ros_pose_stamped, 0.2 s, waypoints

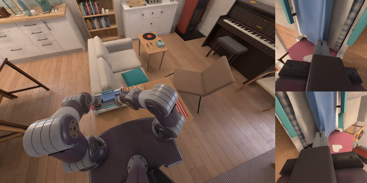R 474 21 108, 61 0 -79, 79 1 61, 3. L 476 221 109, 42 20 -89, -91 9 -41, 3. Base. Camera 8 -20 925, 50 -16 -85, -30 -95 0
right_pose: {position: {x: 0.4739, y: 0.0213, z: 0.1076}, orientation: {x: 0.667, y: 0.673, z: 0.225, w: 0.229}}
right_gripper: {position: 0.0031}
left_pose: {position: {x: 0.4764, y: 0.2206, z: 0.1087}, orientation: {x: -0.670, y: 0.703, z: -0.076, w: 0.226}}
left_gripper: {position: 0.0035}
base: {forward: 0.0000, left: 0.0000, turn_left: 0.000}

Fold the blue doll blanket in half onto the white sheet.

right_pose: {position: {x: 0.4663, y: 0.0214, z: 0.1040}, orientation: {x: 0.665, y: 0.670, z: 0.233, w: 0.235}}
right_gripper: {position: 0.0024}
left_pose: {position: {x: 0.4688, y: 0.2207, z: 0.1058}, orientation: {x: -0.670, y: 0.702, z: -0.076, w: 0.229}}
left_gripper: {position: 0.0060}
base: {forward: -0.0002, left: 0.0000, turn_left: 0.000}
